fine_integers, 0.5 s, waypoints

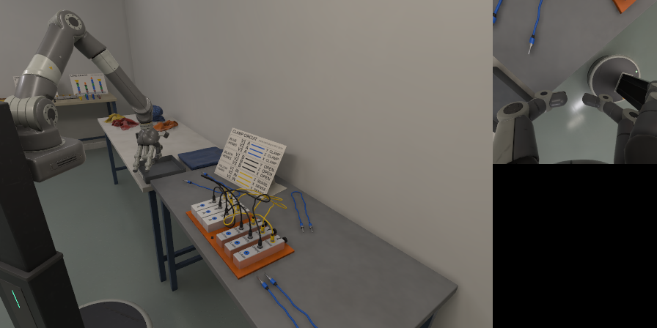R 507 -95 1048, 2 -10 -99, -98 -18 -1, 24, tips 0 -25 158, 30 125 157, 0 23 160, -30 125 157. Base. Camera -526 -967 1619, 86 32 -41, 36 -93 3
50744,-9479,104776,23659,-19686,1256,2437,0,-2490,15802,3034,12466,15686,0,2277,16019,-3034,12475,15673,0,0,0

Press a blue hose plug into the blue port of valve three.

67496,-15884,97148,20623,-23761,431,2450,0,-2540,15776,3034,12460,15692,0,2270,16027,-3034,12498,15652,10,0,1
